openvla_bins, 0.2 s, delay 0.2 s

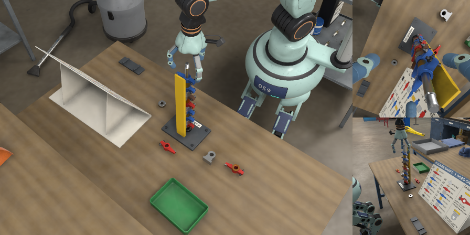R 47 -166 1165, 2 60 80, -63 63 -45, 97, tips 0 -57 146, 49 28 147, -49 28 146. Base. Camera 1171, -2 -59 -80

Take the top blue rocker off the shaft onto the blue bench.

129 133 135 128 129 129 157 128 129 128 127 128 128 129 127 128 128 128 128
